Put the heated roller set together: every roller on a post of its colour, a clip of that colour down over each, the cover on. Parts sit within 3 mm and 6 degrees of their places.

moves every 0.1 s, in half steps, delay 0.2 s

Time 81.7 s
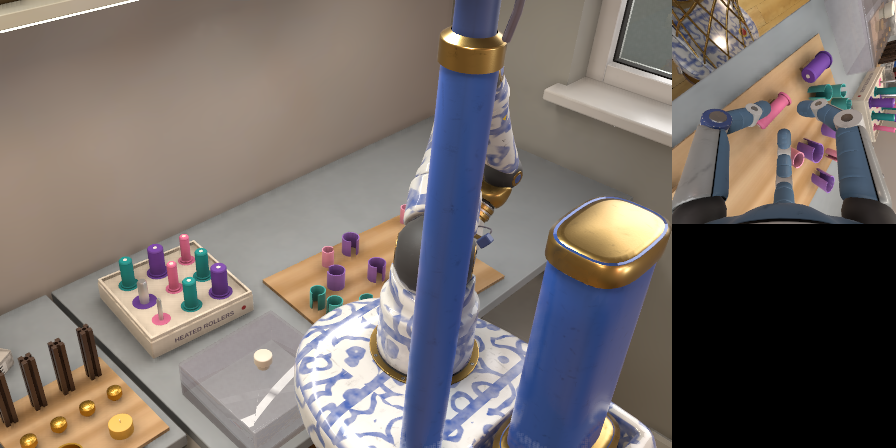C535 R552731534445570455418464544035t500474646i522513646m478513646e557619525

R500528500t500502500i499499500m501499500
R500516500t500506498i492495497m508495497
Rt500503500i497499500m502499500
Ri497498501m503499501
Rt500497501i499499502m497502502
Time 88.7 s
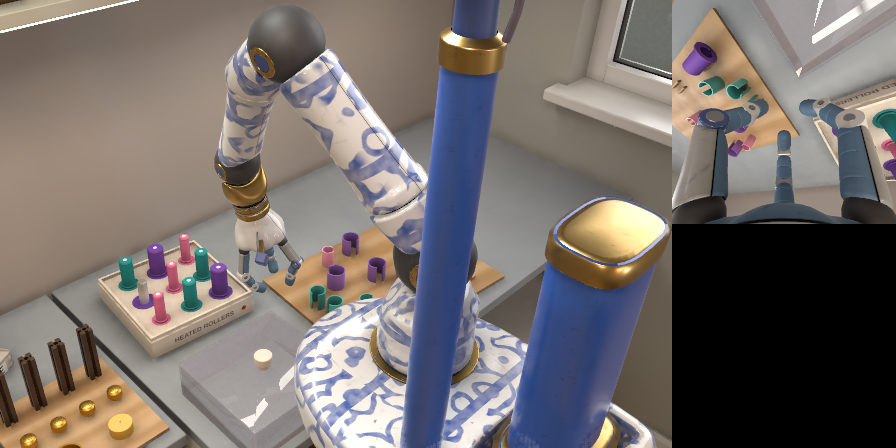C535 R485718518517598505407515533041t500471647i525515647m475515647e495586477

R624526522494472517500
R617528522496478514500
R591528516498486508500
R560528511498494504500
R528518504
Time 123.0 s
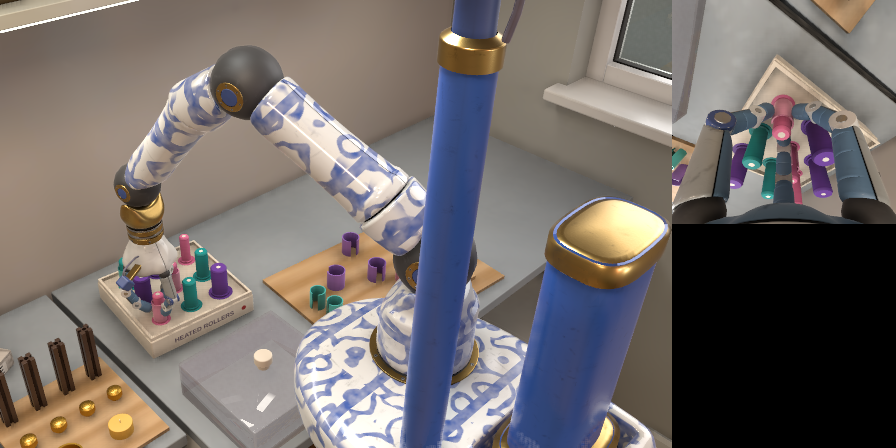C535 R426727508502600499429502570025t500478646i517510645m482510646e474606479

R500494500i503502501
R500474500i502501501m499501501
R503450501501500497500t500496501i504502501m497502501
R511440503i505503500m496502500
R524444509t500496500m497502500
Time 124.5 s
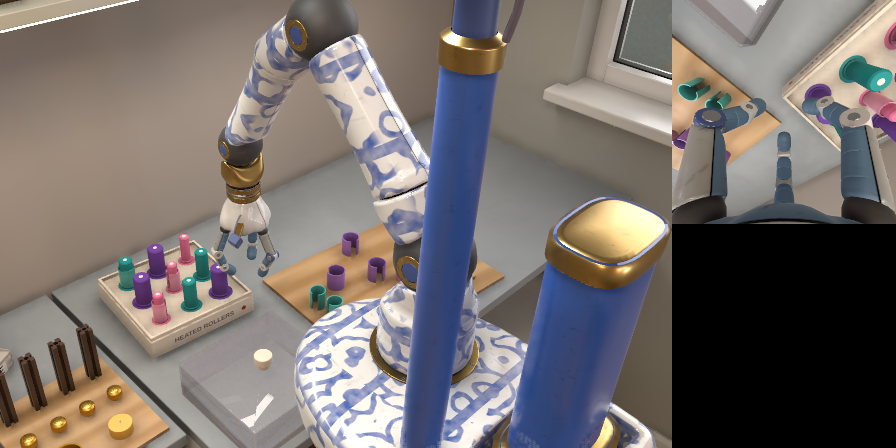C535 R472718529501600500416501555047t500468647i528516646m473516647e503589493

R615524553502484499500
R607526548500486500500
R581528538500492500500
R551526523
R525516511
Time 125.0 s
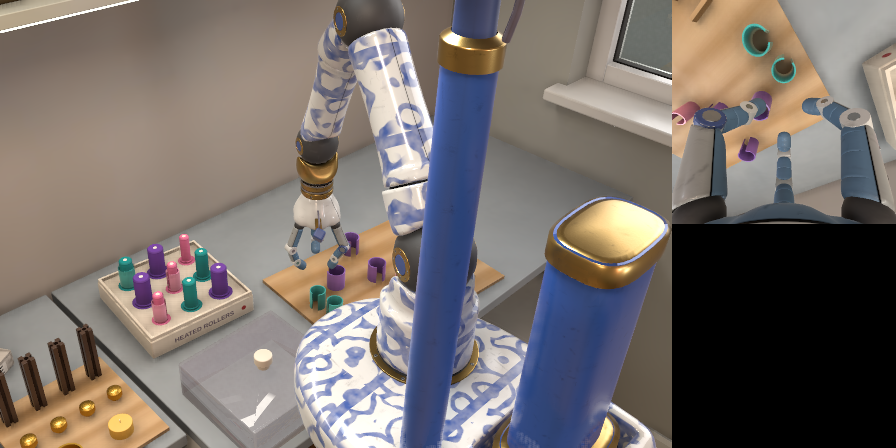C535 R502725543500600500410500543047t500468647i528516646m473516647e518592505

hold
hold
hold
hold
R499518498500498500500
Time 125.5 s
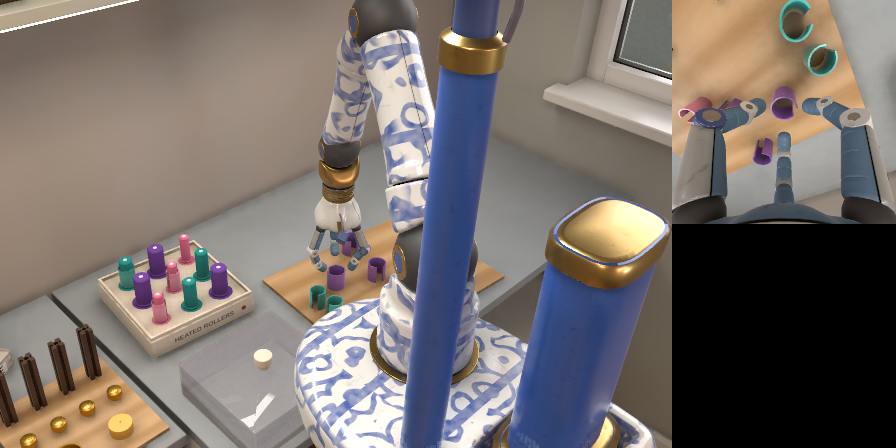C535 R506728545500600500410500543047t500468647i528516646m473516647e520594507

R499536498t500503500i498499500m502499500
R498536501500498500500t500505500i493496500m504497500
R500526500t500505500i492495500
R500514500t500505500i496498500m504497500
Rt500505500i496498500m504498500
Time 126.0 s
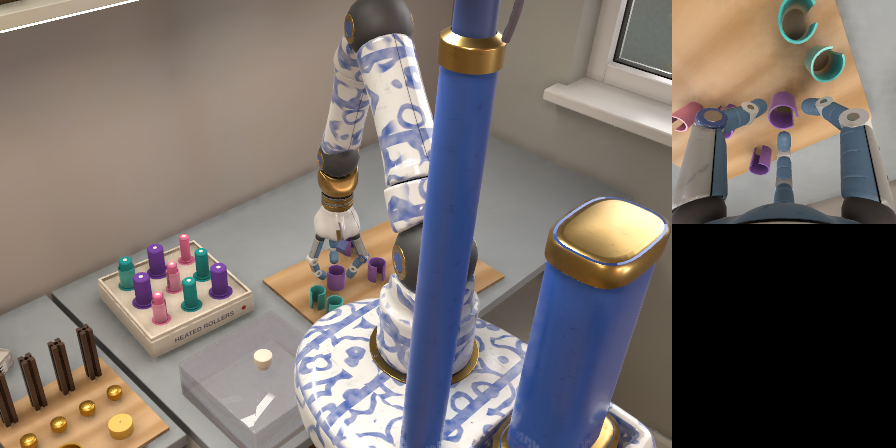C535 R506734545500600500409500542044t500470647i526515646m474515647e518597511

Rt500502499m502499499
Rt500506497i491495496m509495496
R499496498t500511495i485491493m515491493
R496476498t500514494i482490490m518490491
R491452496t500510496i487493494m513492494
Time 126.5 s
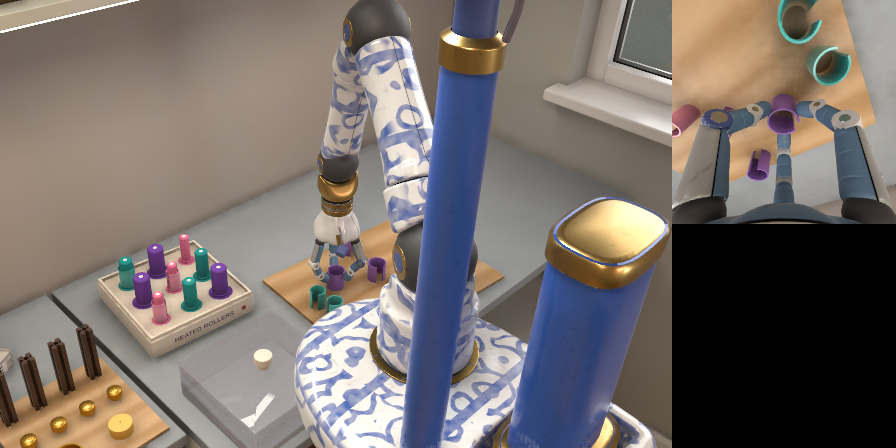C535 R506736545500600500409500541033t500475646i521512647m478513646e518598512

R468432489
R438426481
R410434474t500511496i485492493m515492493
R392446471498502501500t500513495i483491492m517491492
R382456470t500514494i481490490m519490490
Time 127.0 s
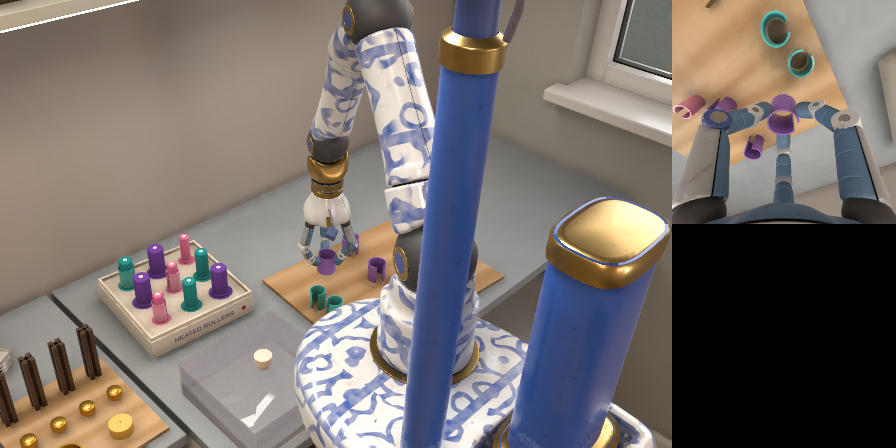C535 R497721542500600500409500541031t500476646i520511646m478512646e515589499

R375464469
R373472466t500512495i484491492m516491492
R376476466t500510496i486492494m514493494e442512472
R376478466t500509496i487493494m513493494
R373478466
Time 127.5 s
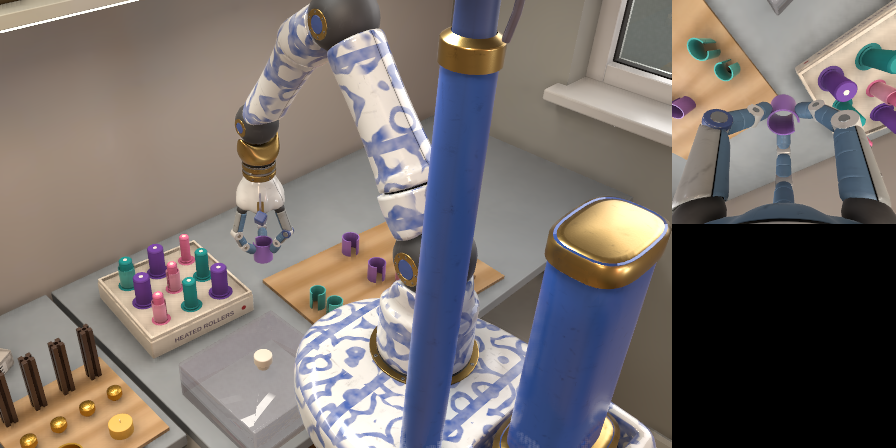C535 R468711535500600500409500542031t500476646i520511646m479512646e504588492

R374478467501500502500t500511496i485492493m515492494
R374480467t500513495i483491491m517491492
R378490467t500514494i481490490m519490491
R389502470
R421518479
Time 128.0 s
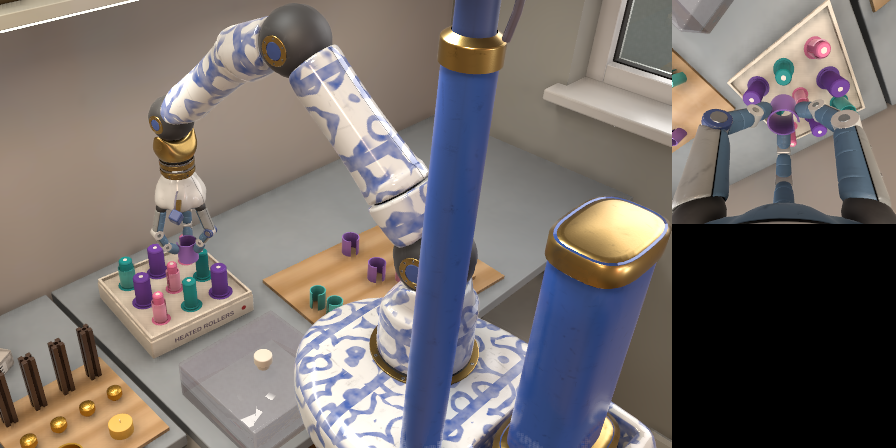C535 R431705524500600500409500542031t500476646i520511646m479512646e485597485

R453528488
R482520497
R495508499t500509497i487493494m513493494
hold
hold
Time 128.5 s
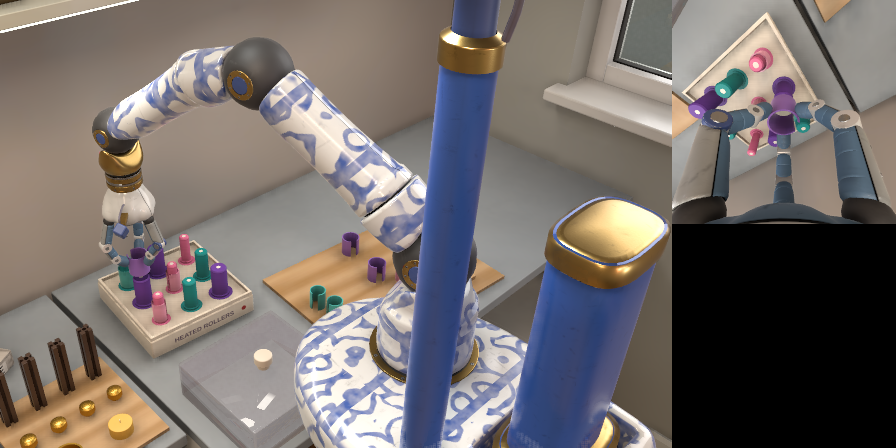C535 R416710520500600500409500542031t500477646i520511646m479512646e478605485

R502526503
R502554503501500502500
R501572502
R500574500
R500562500t500511495i484493492m515492493
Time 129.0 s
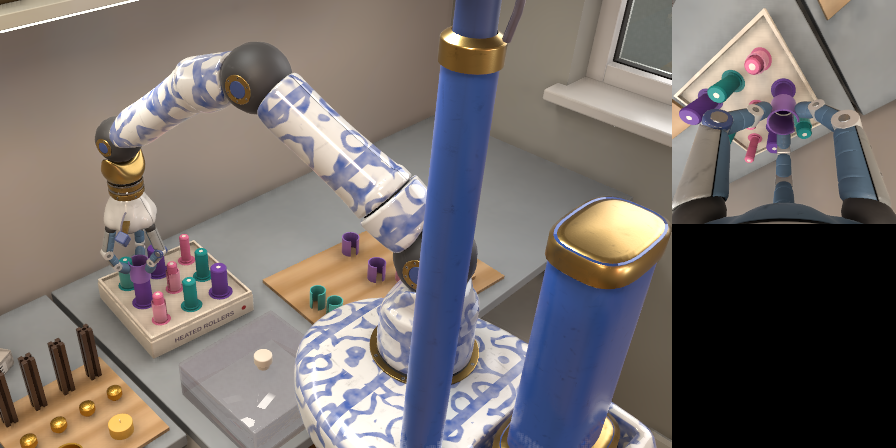C535 R416717521499600500409499542031t500476646i520511646m479512646e475609487

R501544502t500513495i482491491m517491492
R501524502t500511496i484493493m515492494
R500512500t500509497i488494495m512493495
R500508500t500503499i496498499m504498499
R500504500t500499500i501500500m499500500
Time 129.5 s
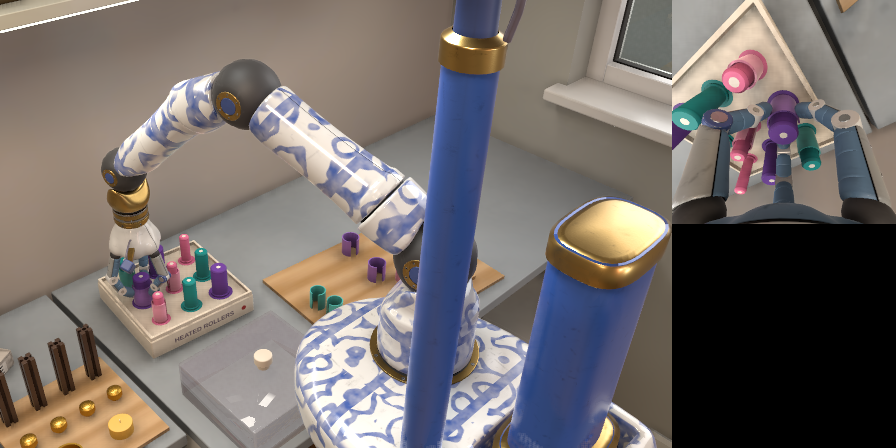C535 R416727520499600500409499542031t500476646i520511645m479512645e473614488

R500502500t500498500i501501500m499501500
Rt500498500i501501500m499501500
R501500502t500498500i502501500m498501500
Rt500494500i506504500m495503500
R500498500t500494501i508505501m494504501
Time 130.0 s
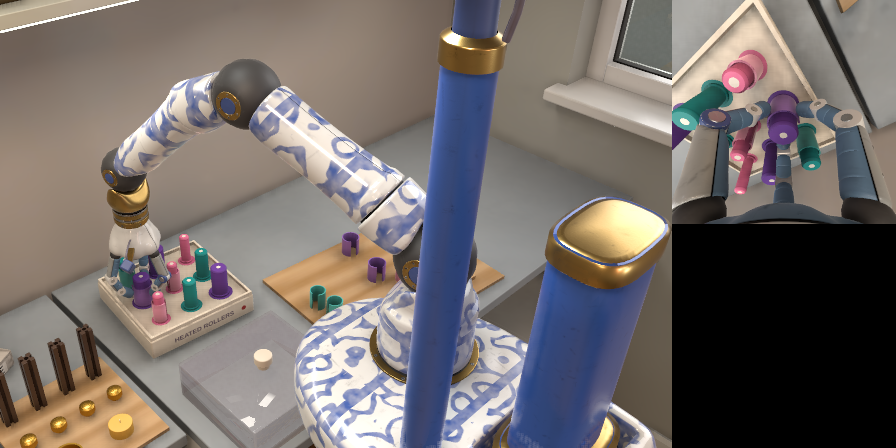C535 R416728520499600500409499542035t500474646i521512646m477513646e473614488

Ri506504501m496503501
Rt500497501
hold
R500488500t500499500
R500466500501500497500
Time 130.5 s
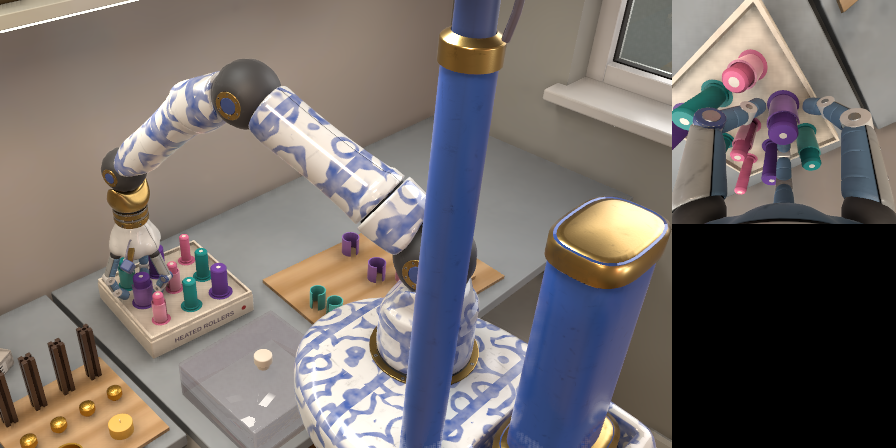C535 R416727521499600500409499542050t500467647i529517647m472516647e473614488

R504448500t500501500i499499500m501500500
R511442503
R533450517500498500500
R562466535500496500500
R589484549499492498500
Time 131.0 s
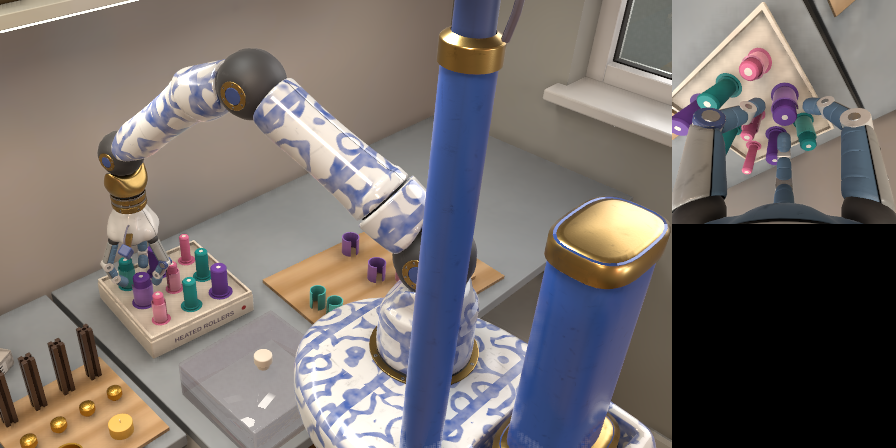C535 R417718521500600501409500542049t500467647i528516647m472516647e476608486

R605498556499490498500
R611506558499488498500
R613512559499486498500
R612514560500486500500
R610516561500488500500
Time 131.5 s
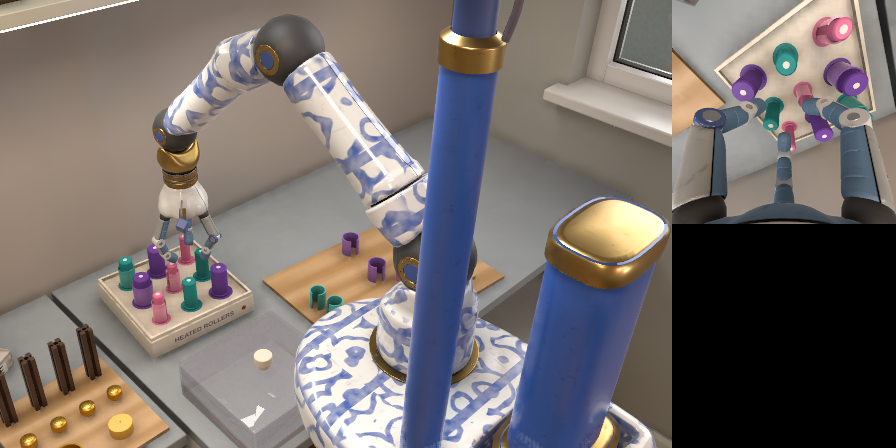C535 R443714535500600500406500534048t500468647i528516646m472516647e492598495

R613516561499488498500
R612518560501486497500
R610518561501486497500
R612516560499488498500
R612516560500488500500
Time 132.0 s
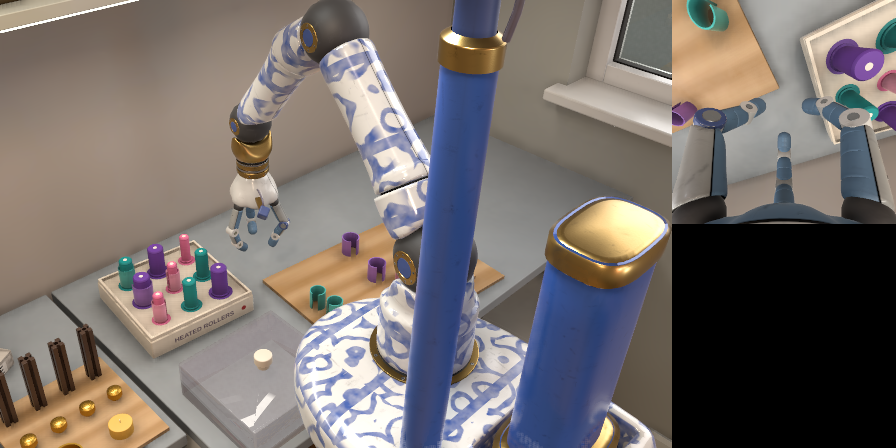C535 R470718550500600500403500523048t500468647i528516646m472516647e504596503

R612516560500486500500
R609518559502488499500
R605520556502490499500
R587522549502494499500
R561524533499496498500
